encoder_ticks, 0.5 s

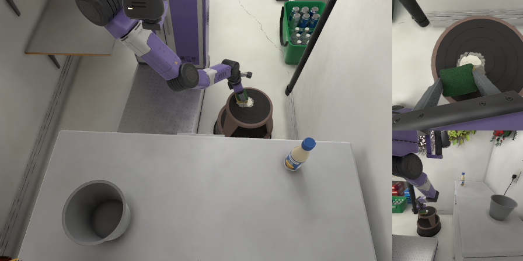R joints -72 40 -99 60 -151 48 48, 96 501 403, -10 32 -94, 94 33 1, 71. Torso joints 307. Camera 983 429 1666, -44 -10 -89, -16 99 -4
1234,2503,922,2735,331,2595,2593,71,307

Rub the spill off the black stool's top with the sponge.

1291,2525,912,2705,394,2551,2498,70,307
